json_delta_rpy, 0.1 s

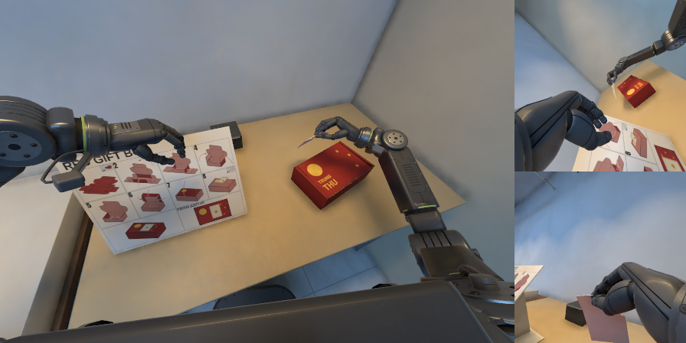R 547 -250 983, 11 88 -46, 73 25 64, 0, tips 13 37 103, 18 43 105, 4 45 104, -10 47 101, -23 41 92. L 401 138 1081, 17 -30 -94, -47 81 -34, 13, tips 12 -27 104, 17 -52 105, 4 -52 105, -10 -53 102, -23 -55 92. Base. Head -6 52. Camera 128 -8 1360, 61 -7 -79, -11 -99 0

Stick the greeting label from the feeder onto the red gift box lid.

{"right": {"position": {"x": -6.1, "y": -17.9, "z": 0.4}, "rotation": {"roll": 1.3, "pitch": 1.1, "yaw": 0.3}}, "left": {"position": {"x": 0.0, "y": -0.3, "z": 0.0}}}
